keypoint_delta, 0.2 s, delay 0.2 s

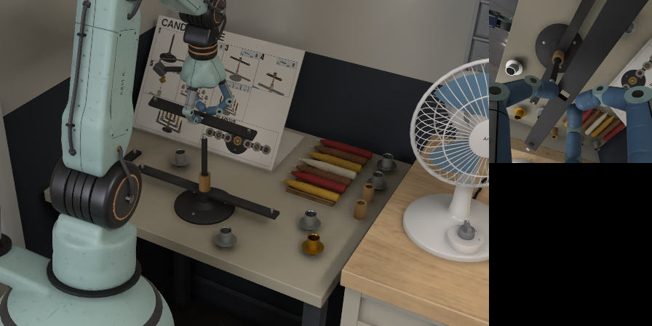R -69 819 1420, 0 100 2, 48 -2 88, 17, tips 0 -24 134, 9 10 126, -8 10 128. Base. Camera 1039, 1 55 83, 100 -2 0

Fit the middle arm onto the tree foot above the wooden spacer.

R505497481507499510493500484t500516488i499494499m504491495
